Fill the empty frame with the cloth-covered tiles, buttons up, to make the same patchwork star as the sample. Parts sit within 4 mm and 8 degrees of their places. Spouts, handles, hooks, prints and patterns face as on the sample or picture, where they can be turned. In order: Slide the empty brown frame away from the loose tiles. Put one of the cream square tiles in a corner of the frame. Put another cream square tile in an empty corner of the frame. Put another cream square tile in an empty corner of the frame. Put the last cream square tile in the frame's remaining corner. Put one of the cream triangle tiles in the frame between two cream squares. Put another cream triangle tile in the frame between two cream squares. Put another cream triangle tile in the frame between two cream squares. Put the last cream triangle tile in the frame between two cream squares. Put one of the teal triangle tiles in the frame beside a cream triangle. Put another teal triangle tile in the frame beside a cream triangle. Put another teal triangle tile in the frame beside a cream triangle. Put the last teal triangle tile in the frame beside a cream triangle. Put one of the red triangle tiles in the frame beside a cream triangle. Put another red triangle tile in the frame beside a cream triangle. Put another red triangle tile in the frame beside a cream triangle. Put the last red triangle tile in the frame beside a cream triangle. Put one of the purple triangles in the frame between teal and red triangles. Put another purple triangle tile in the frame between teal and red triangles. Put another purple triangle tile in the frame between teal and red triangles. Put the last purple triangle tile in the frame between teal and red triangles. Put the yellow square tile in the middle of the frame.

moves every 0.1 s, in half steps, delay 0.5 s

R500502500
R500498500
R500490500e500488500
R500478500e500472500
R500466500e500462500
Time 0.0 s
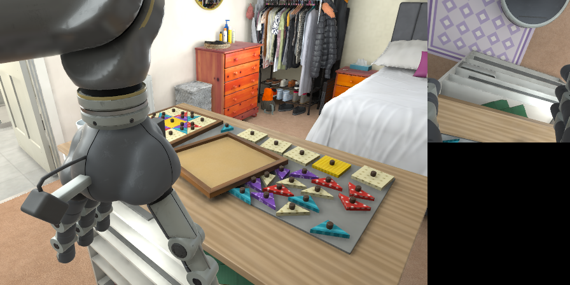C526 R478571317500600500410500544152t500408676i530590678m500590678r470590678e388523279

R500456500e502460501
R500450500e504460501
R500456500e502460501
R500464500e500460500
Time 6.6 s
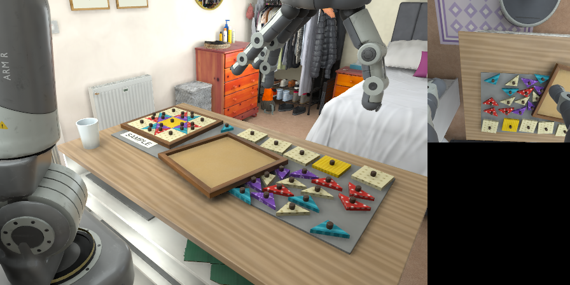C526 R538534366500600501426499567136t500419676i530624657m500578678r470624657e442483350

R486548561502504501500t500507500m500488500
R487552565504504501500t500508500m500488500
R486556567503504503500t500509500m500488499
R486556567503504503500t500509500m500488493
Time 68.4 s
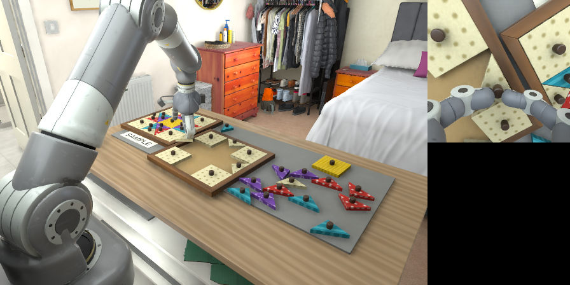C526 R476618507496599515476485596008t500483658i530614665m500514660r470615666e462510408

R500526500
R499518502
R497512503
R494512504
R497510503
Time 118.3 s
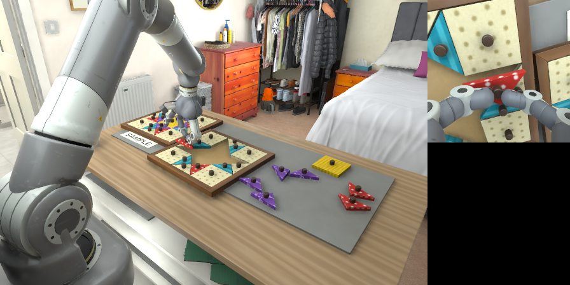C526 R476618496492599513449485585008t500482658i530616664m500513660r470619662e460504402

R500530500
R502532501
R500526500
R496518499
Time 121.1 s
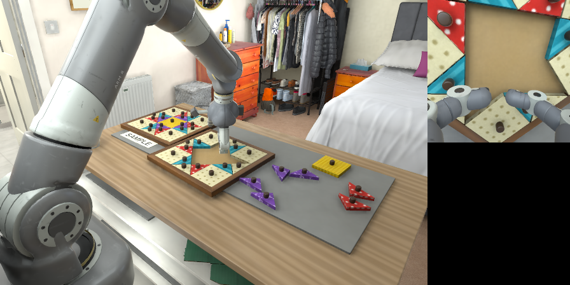C526 R514618477500599516502484599016t500479658i530624657m500518660r470624657e467502394

R607502447501550498500
R607502447500548500500
R607502447499548497500
R607504447499548497500
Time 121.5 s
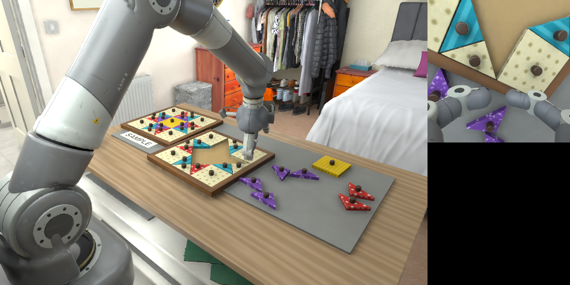C526 R537618465505599514538485591016t500479658i530624657m500519660r470624657e473504392

R604502449501548498500
R607502447501546498500
R607502447500544500500
R604502449500542500500
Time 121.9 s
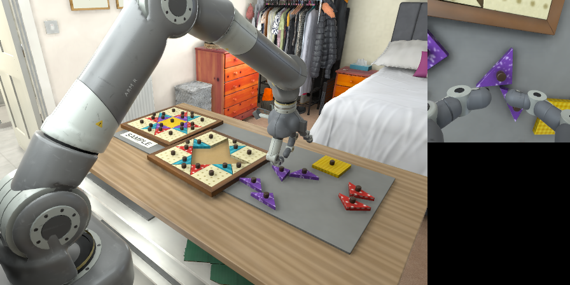C526 R558618454510599512567485573016t500479658i530624657m500519660r470624657e478507393

R596506452501536498500
R586510457501530498500
R562514470501522498500
R537518481499514497500
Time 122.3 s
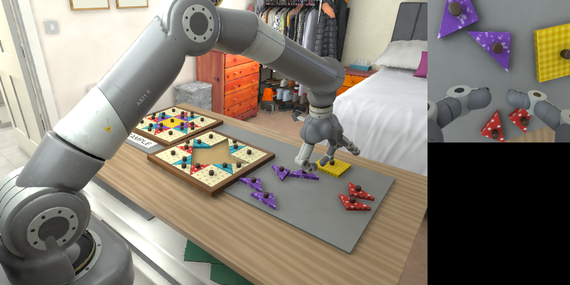C526 R585618441514599506590485540016t500479658i530624657m500519660r470624657e491519395

R513514494
R503504499
hold
hold
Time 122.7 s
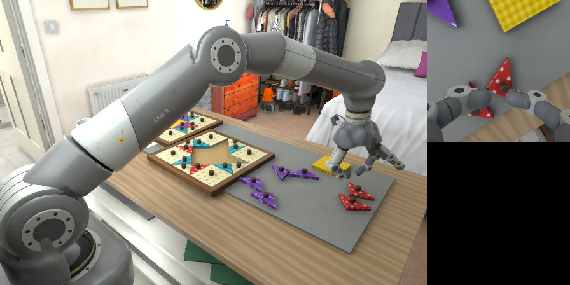C526 R602619432515599503597485519016t500479658i530624657m500519660r470624657e501530394

R500516500
R500526500
R500530500
R500526500t500504500m500495499
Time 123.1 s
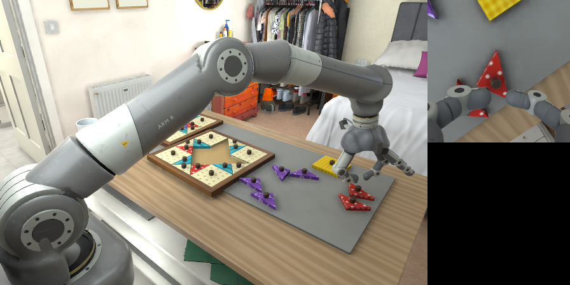C526 R605621430515599502598484515016t500479658i530624657m500519660r470624657e504534394

R500518500t500505500
Rm500495499
Rt500504500m500495500
R500502500t500499500m500499500
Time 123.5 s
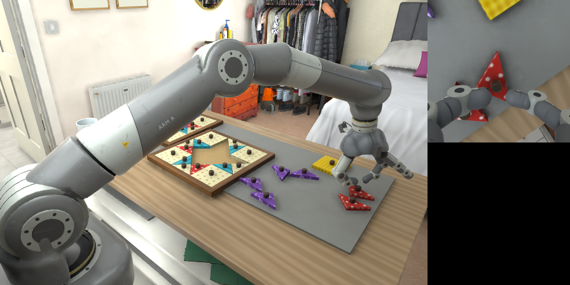C526 R605624431516599502598484515016t500479658i530624657m500519660r470624657e504535394

Rt500500499i500497503m500498499r500498502
R500500500i500494505r500496503
R500486500t500502499m500497498r500496504
R495468502i500497503m500497499r500496503
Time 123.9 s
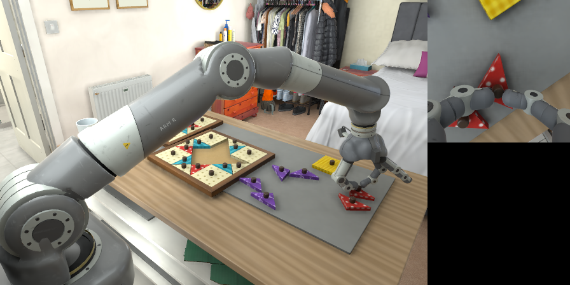C526 R605627431516599502598484515008t500483658i530624657m500514661r470624657e505536395

R474456512502498501500i500496503r500495504
R448454526500494500500r500496503
R422468540500490500500i500498502r500496503
R406488549499490502500i500498501
R400500551499488502500
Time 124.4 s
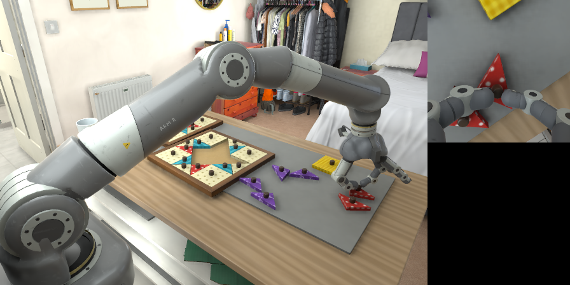C526 R605625431516599502598484515008t500482658i530619662m500514660r470621660e504535394

R400502551500488500500i500500499
R401502549500488500500i500499500
R399502550497488501500e438466513
R401504549497488501500e440470512
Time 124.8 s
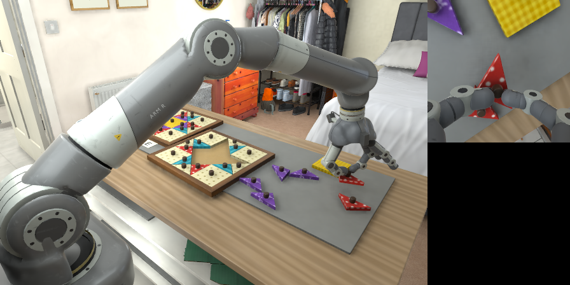C526 R595617436516599504597484520008t500482658i530616664m500514660r470617664e496525395

R402502552499488502500e444470507
R401500549499488502500
R401502549500488500500
R400504551500488500500
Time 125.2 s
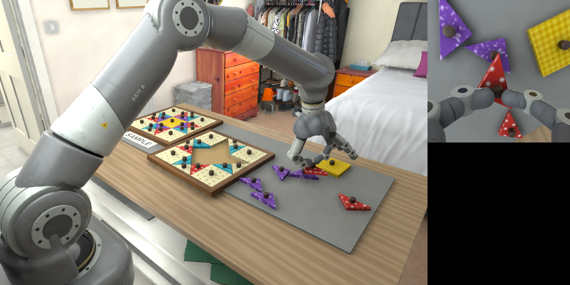C526 R570616449516599505594483529008t500482658i530614665m500514660r470615665e478512399

R403502550499488502500
R411502546499490502500
R422506540499492502500
R443508528499494502500
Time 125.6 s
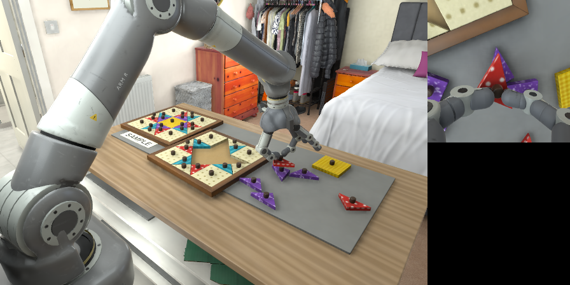C526 R548616460515599506591484538008t500482658i530614665m500514660r470615665e466506400

R466510517
R485508507
hold
hold
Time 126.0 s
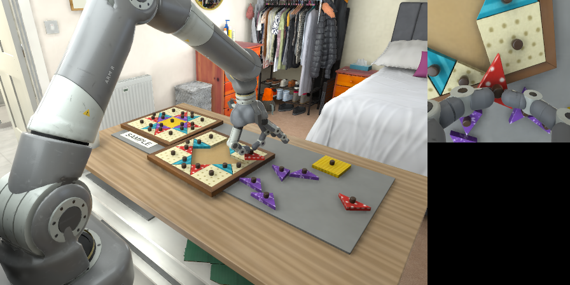C526 R529616470515599507588484545008t500482658i530614665m500514660r470615665e459503401

hold
hold
R502516501500498500500
R502530501
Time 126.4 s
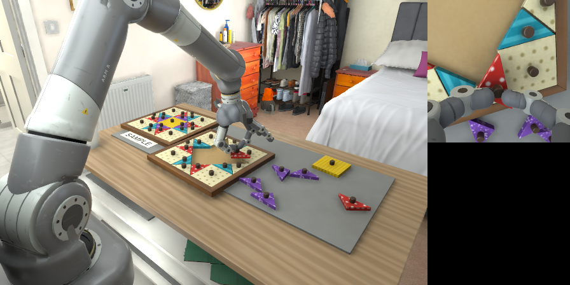C526 R520618474514599507587484547008t500482658i530614665m500514660r470615665e456503403

R500532500
R501526498
R503518497
R505512498
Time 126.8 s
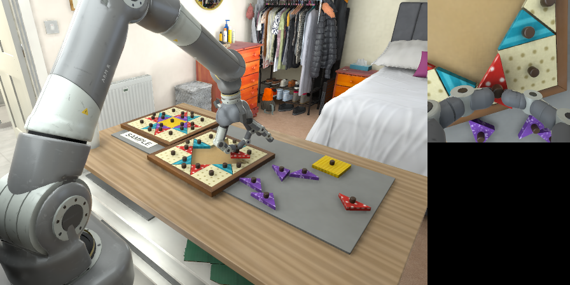C526 R520618474514599507587485547008t500482658i530614665m500514660r470615665e456503403

R504510499
R503508499
hold
hold
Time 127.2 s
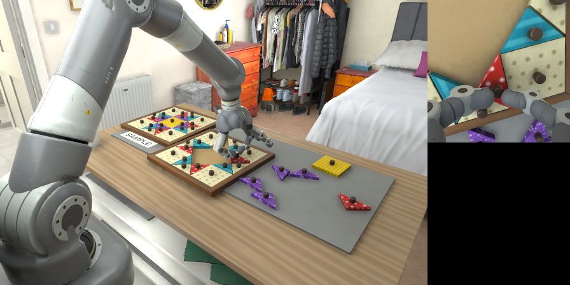C526 R520624474514599507586485548008t500482658i530614665m500514660r470615665e457505405

Rt500501500m500498499
Rt500500501m500499500
Rt500498500m500502500
R500498500t500497500m500503500
